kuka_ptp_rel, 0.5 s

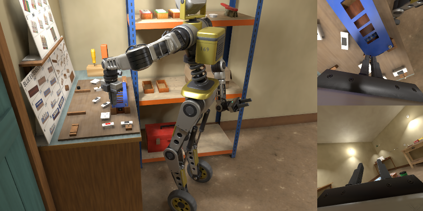R joints -21 21 -79 39 96 -102 28, -292 -201 781, -84 22 49, 12 97 -22, 40. L joints 56 93 -77 121 -99 72 112, 302 403 918, 0 0 -100, -99 14 0, 8. Torso joints 465. Base. Camera -440 1300 1504, 41 -78 -47, -88 -47 -1

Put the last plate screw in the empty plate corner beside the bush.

R: PTP_REL {A1 -0.01, A2 0.06, A3 0.01, A4 0.14, A5 0.03, A6 -0.02, A7 0.11}
L: PTP_REL {A1 -0.51, A2 -0.49, A3 -0.27, A4 1.23, A5 -3.14, A6 0.24, A7 2.21}
L: GRIP(0.0)
